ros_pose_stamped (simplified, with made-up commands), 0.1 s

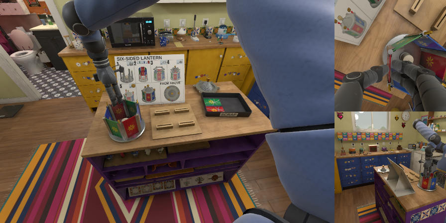R 696 146 144, -7 -4 -100, -90 -43 8, 4, tips 0 -14 176, 15 12 178, -15 13 177. Camera 139 -17 554, 72 -13 -68, -18 -98 0
pose: {position: {x: 0.6957, y: 0.1455, z: 0.1444}, orientation: {x: 0.846, y: -0.531, z: -0.022, w: 0.035}}
gripper: {position: 0.0043}
thumb: {thumb_x: 0.0000, thumb_y: -0.0143, thumb_z: 0.1758}
index: {index_x: 0.0152, index_y: 0.0121, index_z: 0.1777}
middle: {middle_x: -0.0152, middle_y: 0.0129, middle_z: 0.1774}

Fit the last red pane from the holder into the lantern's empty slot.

pose: {position: {x: 0.6990, y: 0.1351, z: 0.1844}, orientation: {x: 0.837, y: -0.546, z: -0.023, w: 0.035}}
gripper: {position: 0.0375}
thumb: {thumb_x: 0.0000, thumb_y: -0.0333, thumb_z: 0.1768}
index: {index_x: 0.0152, index_y: 0.0321, index_z: 0.1787}
middle: {middle_x: -0.0152, middle_y: 0.0319, middle_z: 0.1784}
